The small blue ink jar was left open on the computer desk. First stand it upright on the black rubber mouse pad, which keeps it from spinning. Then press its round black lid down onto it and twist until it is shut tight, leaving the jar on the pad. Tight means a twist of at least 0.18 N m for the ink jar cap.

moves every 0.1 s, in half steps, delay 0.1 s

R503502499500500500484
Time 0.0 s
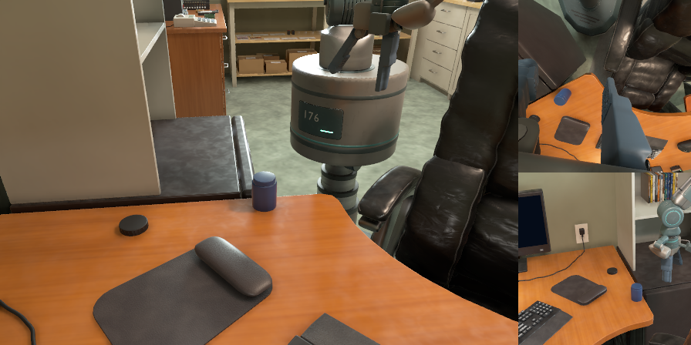C529 R561561447500600500579500439090e564432514

R488510491499504504500
R468524478499510508500
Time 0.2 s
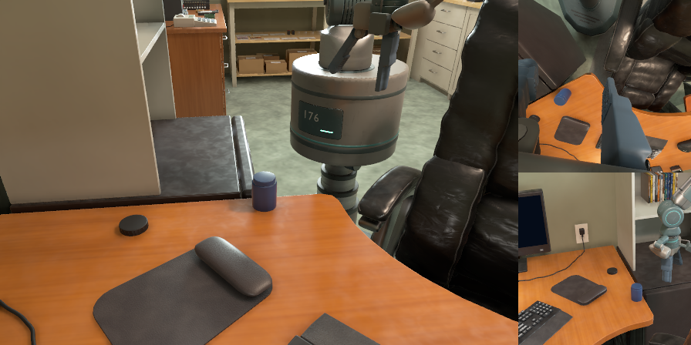C529 R561562446500600500578500438088e564432513

R442540460498522516500
R422552446496532524500
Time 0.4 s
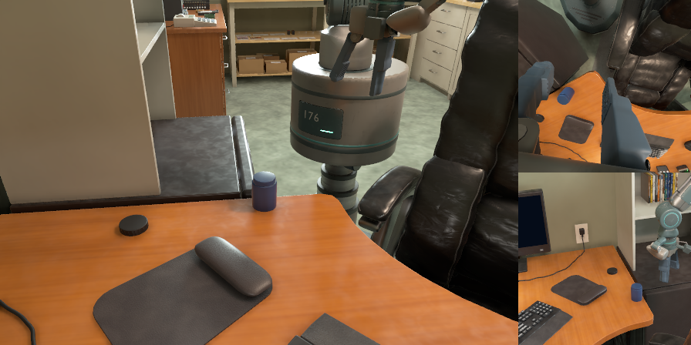C529 R557564444497600500576502435074e563433511

R410560444491542531500
R406562442486546533500
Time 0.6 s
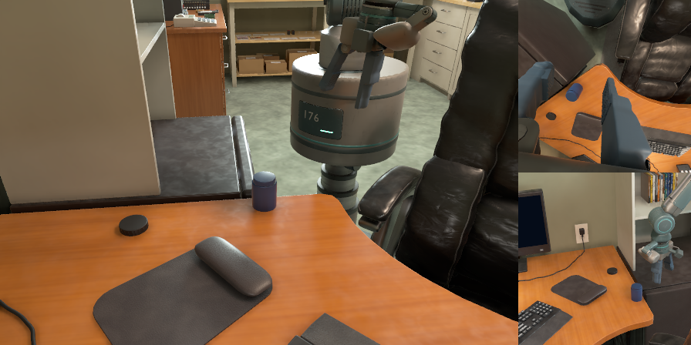C529 R546571437486599499564509424074e562438500

R405562446481548536500
R404562448478548537500
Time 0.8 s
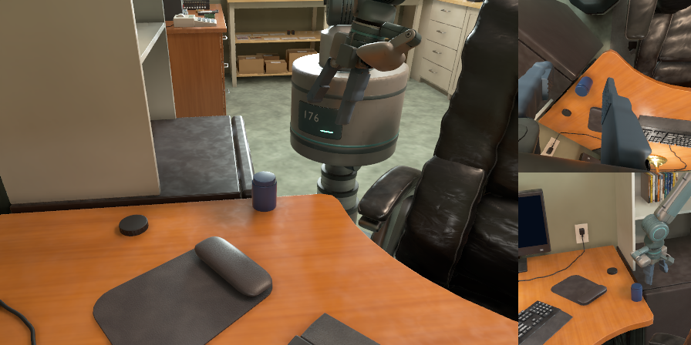C529 R537577432474597497549511414074e560442492

R406566453476548538500
R409570458474544535500
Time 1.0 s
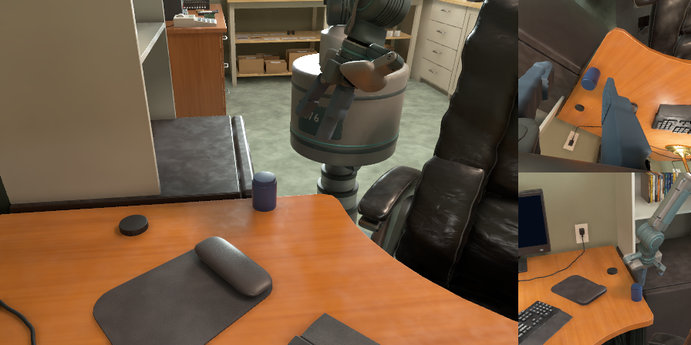C529 R527584427462592495533509406074e559448483

R421568467476534530500
R437562479482524521500
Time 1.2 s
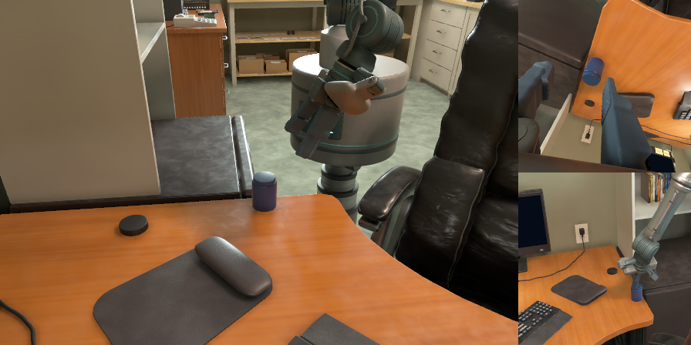C529 R519591423452588494520504402074e557454475

R461542490489514513500
R482520496
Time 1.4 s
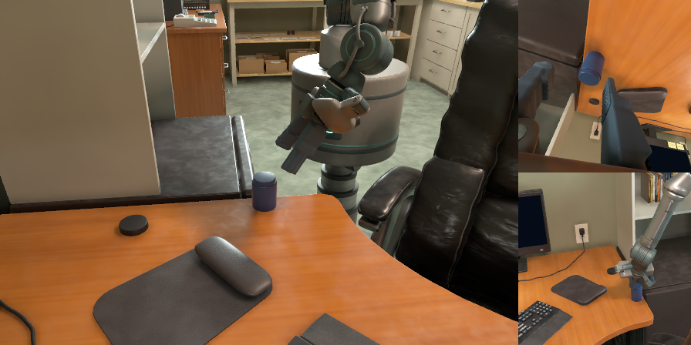C529 R514596422448585494514501401074e555459471

R499502497497502503500
hold
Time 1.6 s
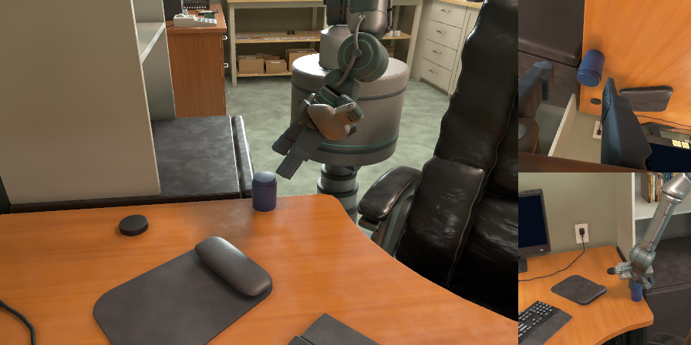C529 R513596422447585493513500401074e555459470

R503500499499500502500
hold
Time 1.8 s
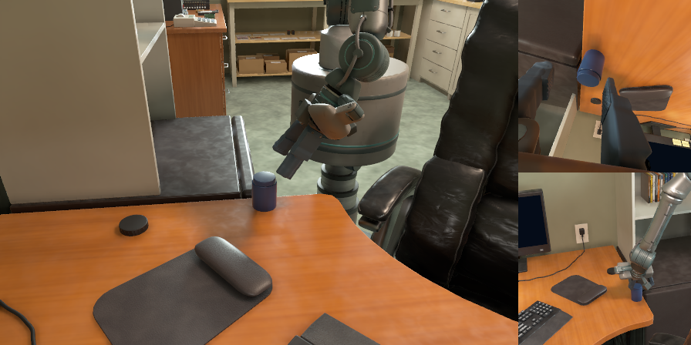C529 R513596422447584493513500401074e555459470

hold
hold
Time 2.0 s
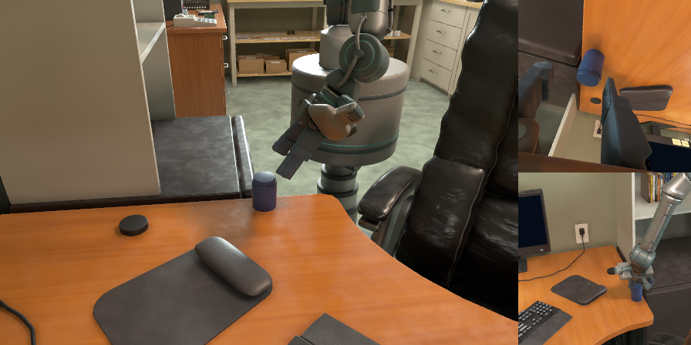C529 R513596422447584493513500401074e555459470

hold
R504500501
hold
R504500499
hold
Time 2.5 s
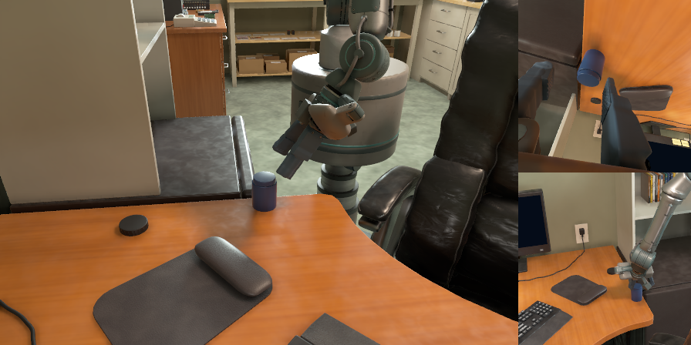C529 R514596422447584493513500401074e555459470

hold
R500506500
R485524499
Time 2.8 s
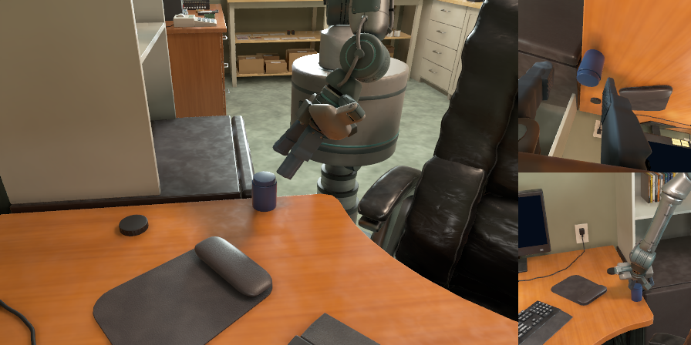C529 R513596422447584493513500401074e555459470

R470548500
R456568497
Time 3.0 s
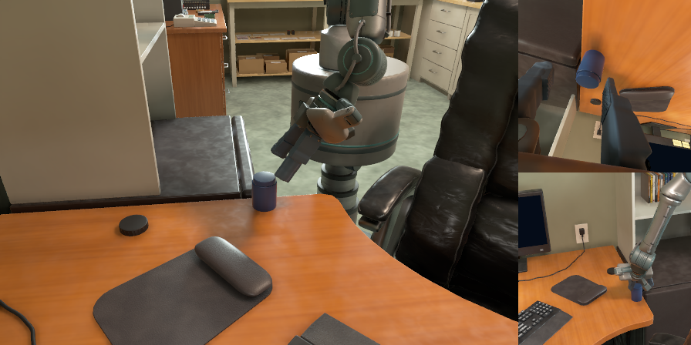C529 R510601422447584493513500401074e553462468

R455574496
R463558495
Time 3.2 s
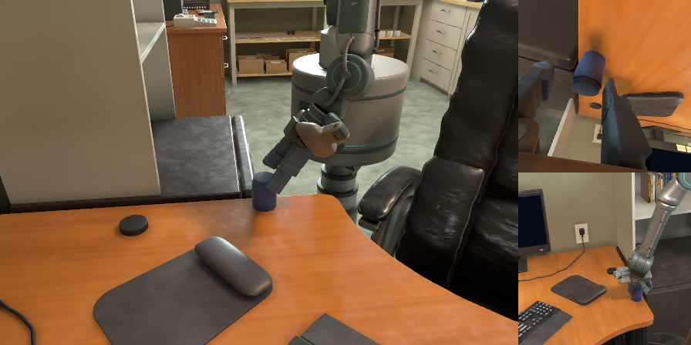C529 R506608421447584493513500401074e549468464

R478536496
R492516497
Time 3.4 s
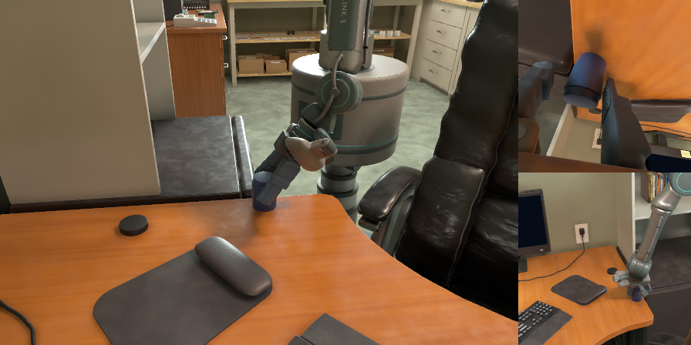C529 R503612421447584493513500401074e547472462

R500506500
hold
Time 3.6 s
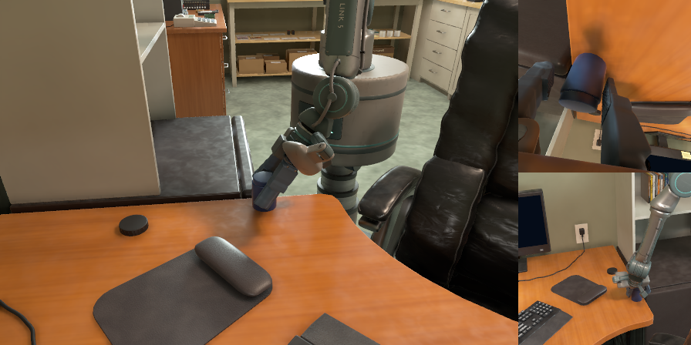C529 R502613421447584493513500401074e546472461

hold
hold
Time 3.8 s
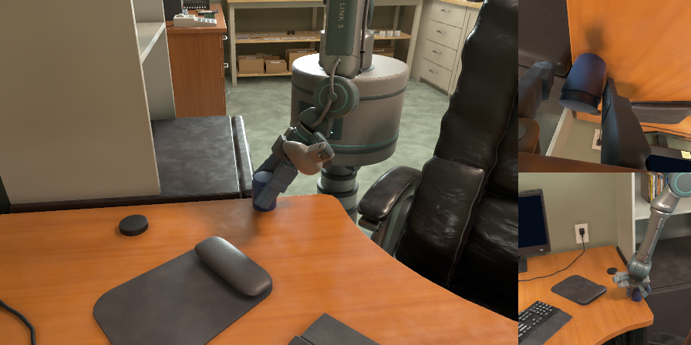C529 R503613421447584493513500401074e546472461

R503500499500500500469
hold
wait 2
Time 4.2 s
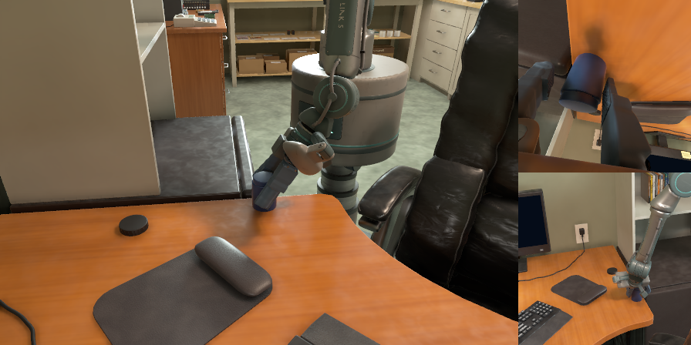C529 R503613421447584493513500401068e546472461

hold
hold
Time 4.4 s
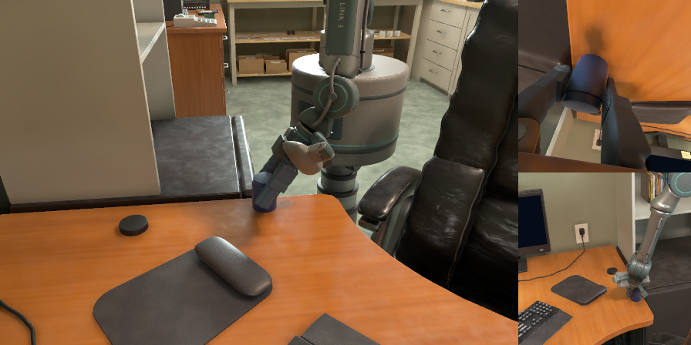C529 R503613421447584493513500401052e546472461

R501490498
R499470496500496500500
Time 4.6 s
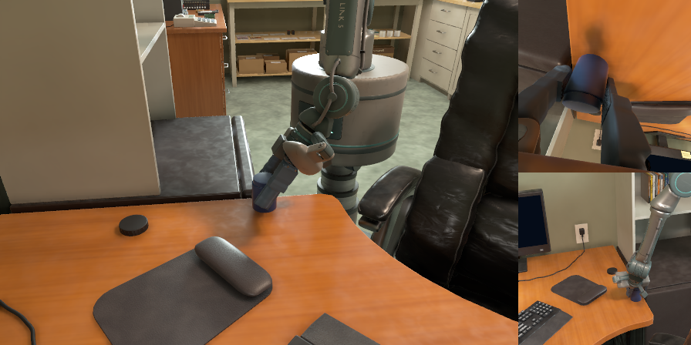C529 R503613421447584493513500401052e546472461

R487454476500490500500
R467450445502484501500
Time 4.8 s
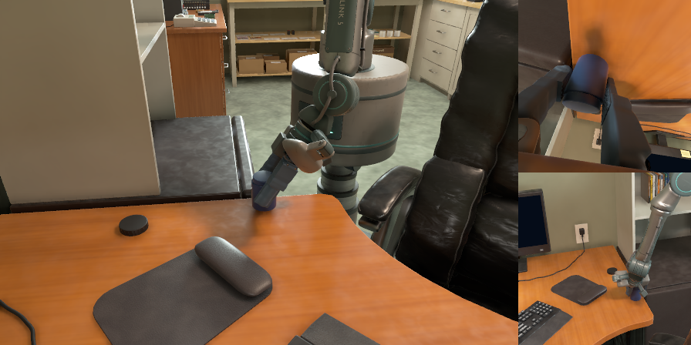C529 R502611420447584492514500401052e546470462

R448462415501478503500
R438480401499472502500
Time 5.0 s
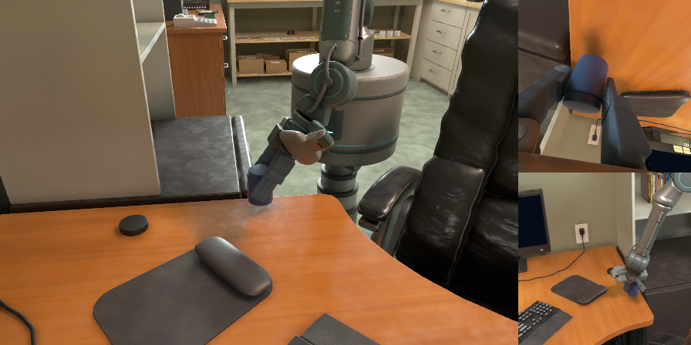C529 R500606416447584490519500402052e545468465

R437494398499468502500
R436498396499466502500
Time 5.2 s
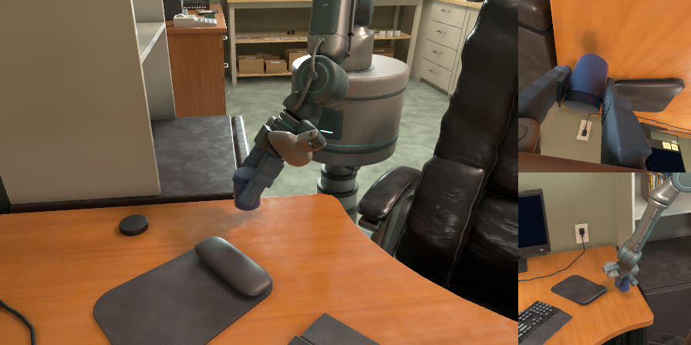C529 R492604404449584484531500405052e540472463

R437498394499466502500
R434498395497468501500
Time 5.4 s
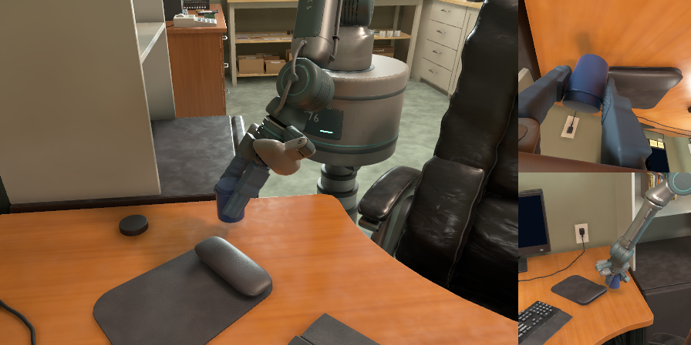C529 R486604393451584478541501409052e536476461

R437506398497470501500
R438518403499474502500
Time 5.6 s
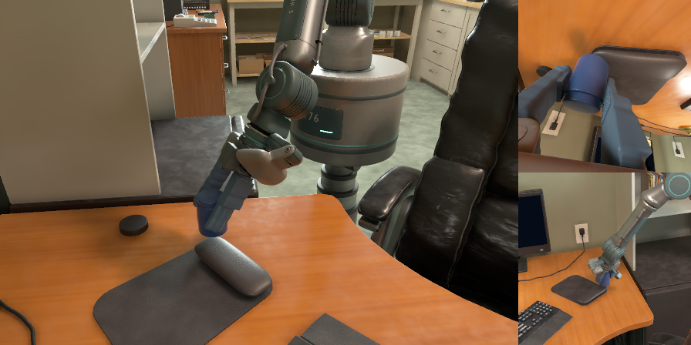C529 R479604382454584473551500414052e532482459

R452530423499480502500
R474538454497486501500
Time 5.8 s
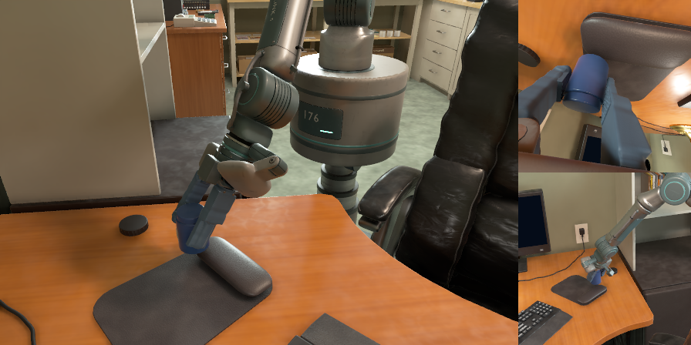C529 R473606373456584470558501418052e529490457

R494532483497492501500
hold
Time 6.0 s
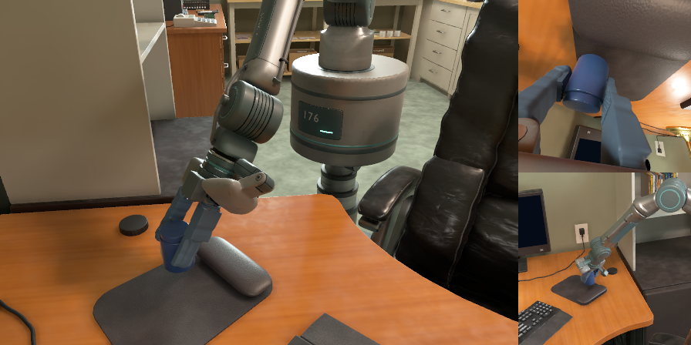C529 R471610369457584467561500421052e527494456

hold
R504502501
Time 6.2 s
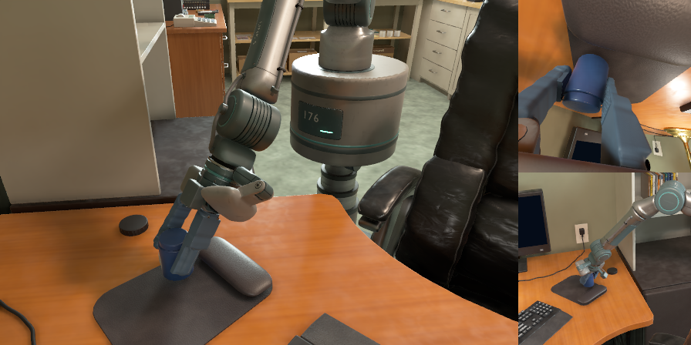C529 R471611369457584466562500421052e527494455

hold
hold
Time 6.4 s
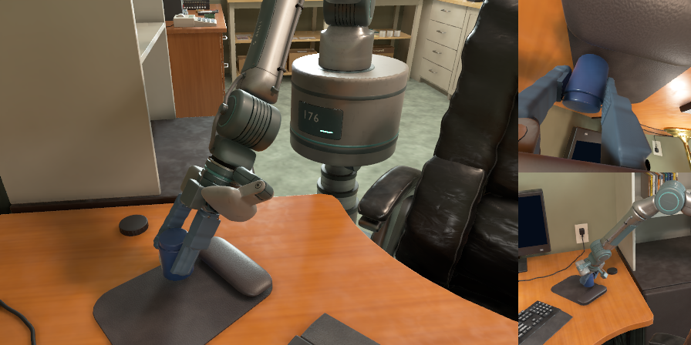C529 R471611369457584466562500421052e527494455

hold
R504502501
R502506501
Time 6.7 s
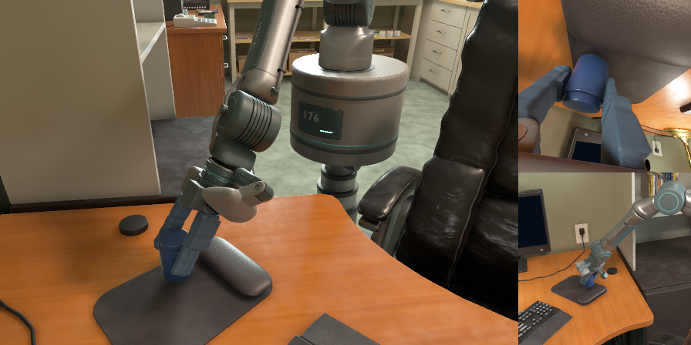C529 R471611369457584467562500421052e527494455

R502510501
R502510501
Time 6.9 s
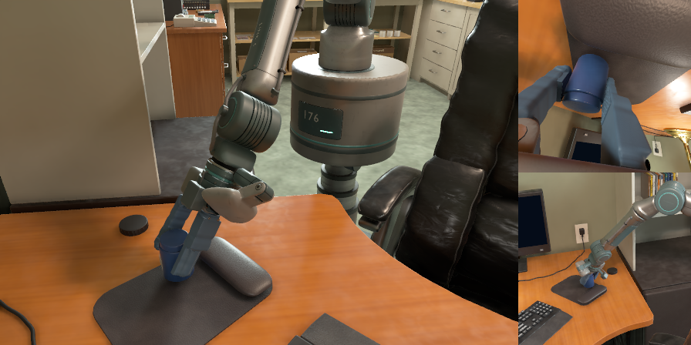C529 R471612369457584467562500421052e527495455

R504510501
R502500501
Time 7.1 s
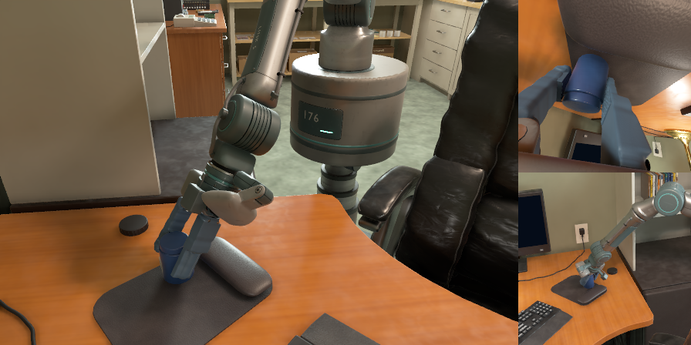C529 R471613369457584466562500421052e527496455

hold
hold
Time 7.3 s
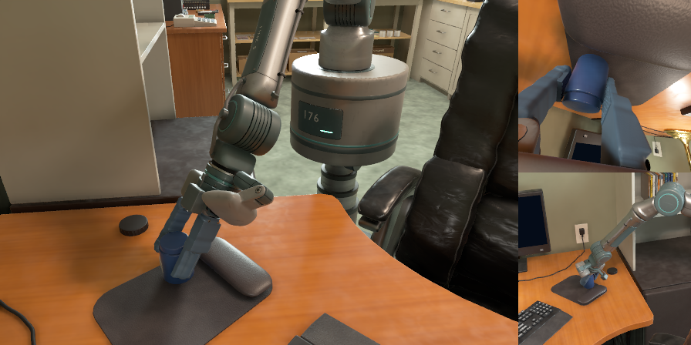C529 R471613369457584467562500421052e527496455

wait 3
R504500501500500500522
hold
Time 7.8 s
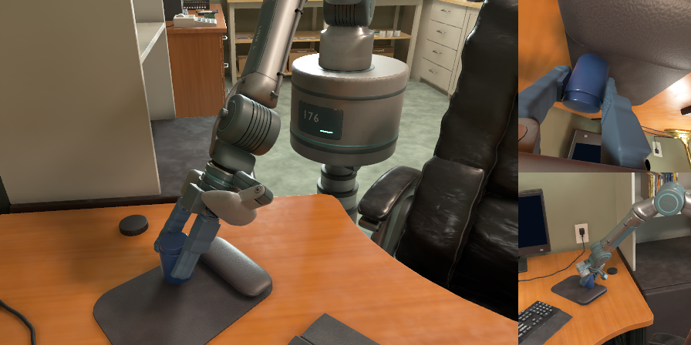C529 R471613369457584466562500421052e527495455

hold
hold
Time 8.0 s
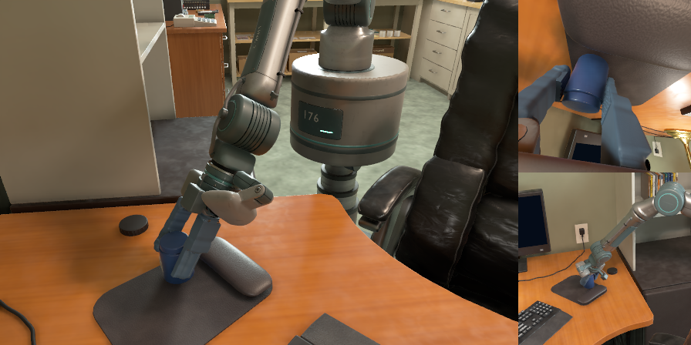C529 R471613369458584466562500421072e527495455

hold
hold
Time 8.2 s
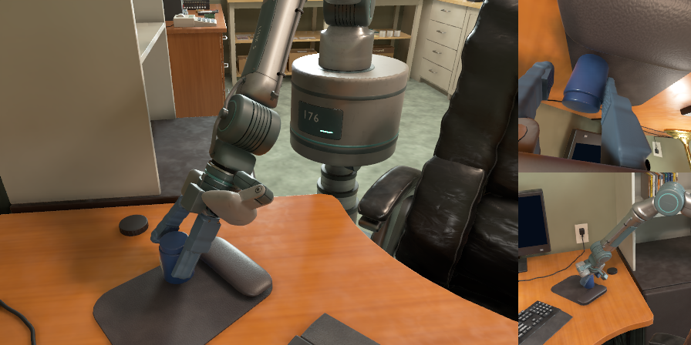C529 R471613369458584467562500421074e527495455

R504498501
R512484502
R523464508
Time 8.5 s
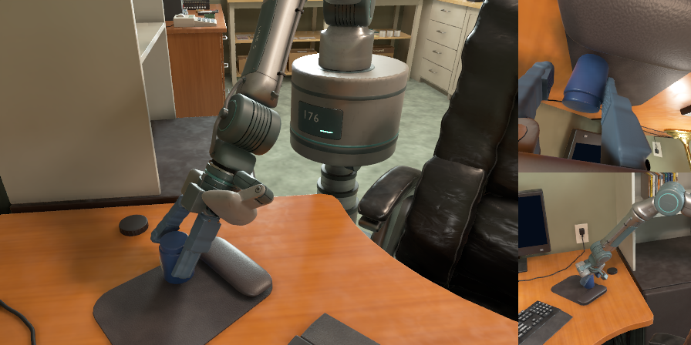C529 R471612369458584467562500421074e527494455

R535436521502502494500
R535420538505504487500
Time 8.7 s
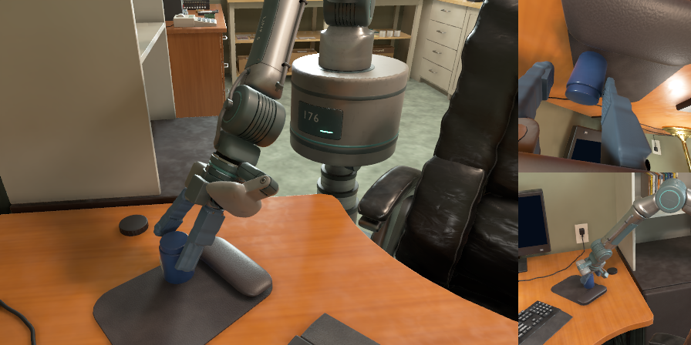C529 R474606371458585467561500421074e529489457

R504426553508508477500
R470450564511512470500
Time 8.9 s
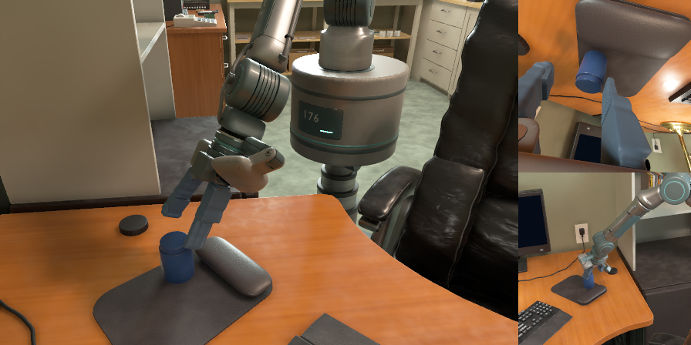C529 R476598376463588470559497420074e529480461

R439476569514516462500
R422490569516520455500
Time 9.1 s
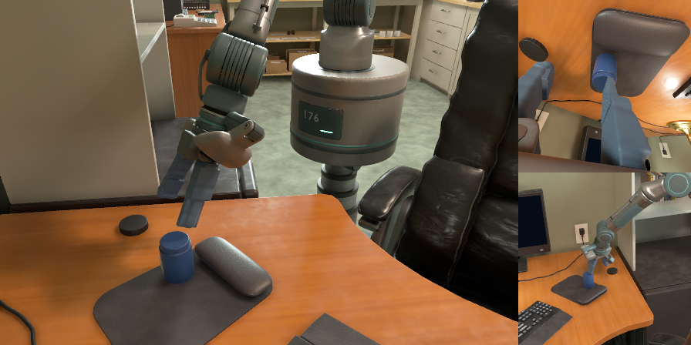C529 R470595383472593476554494416074e524478465

R411498568517522453500
R410502567518522456500
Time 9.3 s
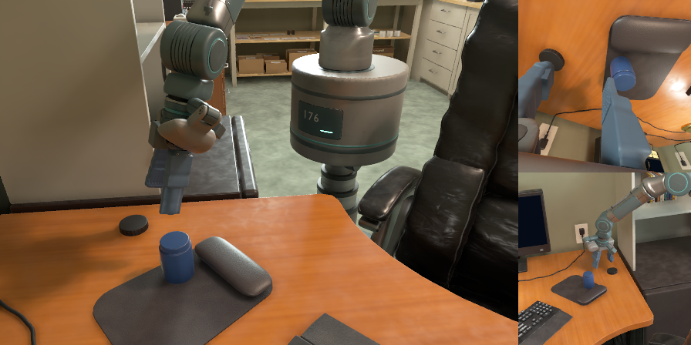C529 R461594389486598483546491412074e515483468

R417518565514522467500
R422544561510520478500
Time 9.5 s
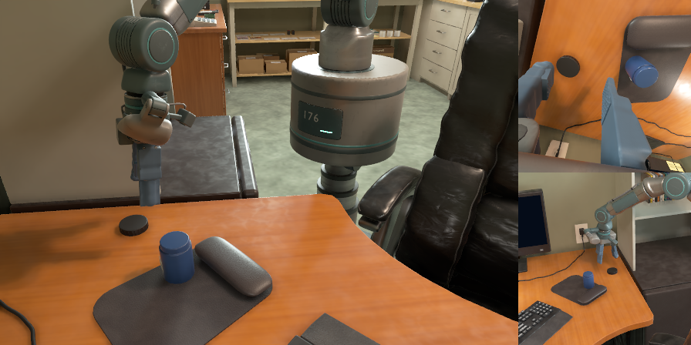C529 R452595395498599489539490408074e507490469

R443564545506516489500
R468570524504512495500
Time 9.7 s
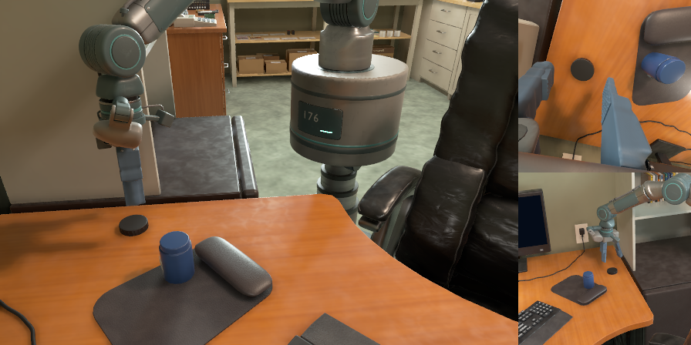C529 R445601400503600491533491406074e501498470

R491554507
hold
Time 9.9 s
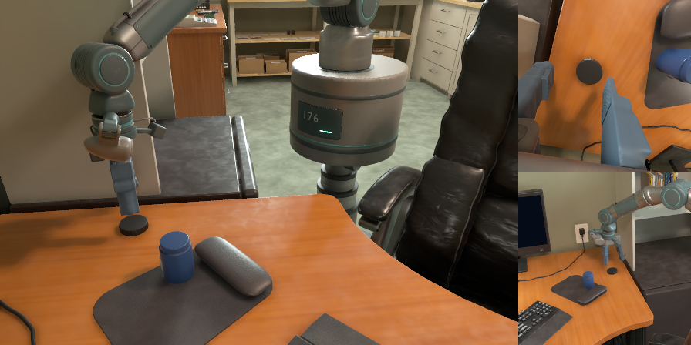C529 R443608401504600492530491405074e499503470

R502504501
R504498501499500502500
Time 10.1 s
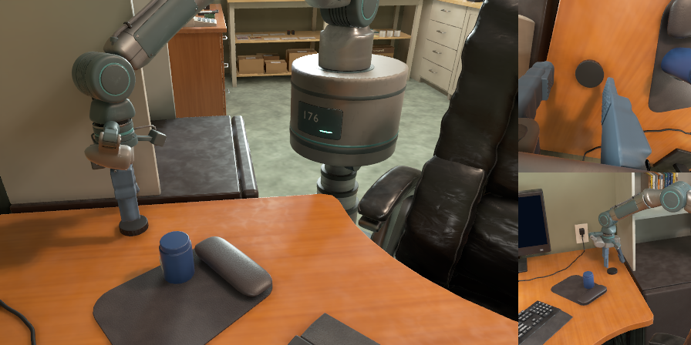C529 R443608401503600492530491405074e499503470

hold
R503500499
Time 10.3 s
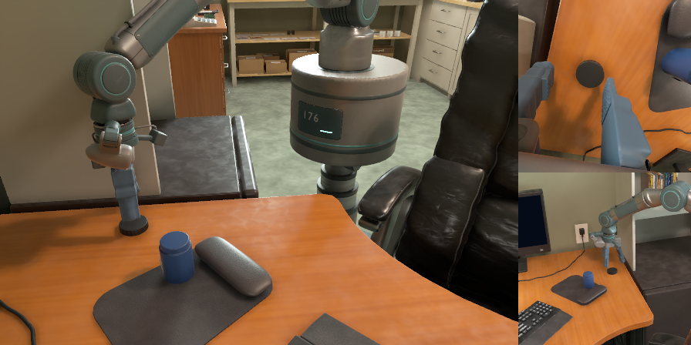C529 R443608401503600492530491405074e499503470

R503504499
R502520494
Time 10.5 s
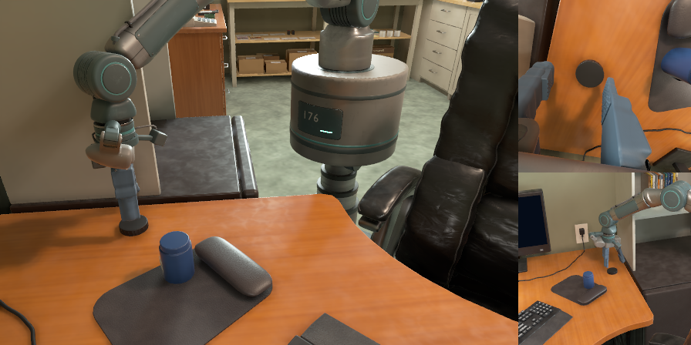C529 R443608401503600492530491405074e499503470

R503534492
R503546492
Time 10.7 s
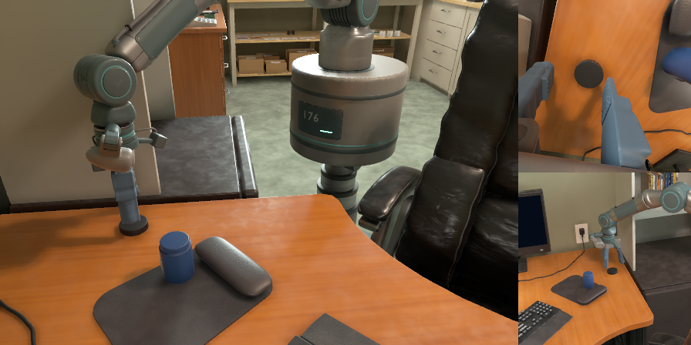C529 R443612400503600492530491405074e499506469

R501542496
R503532499
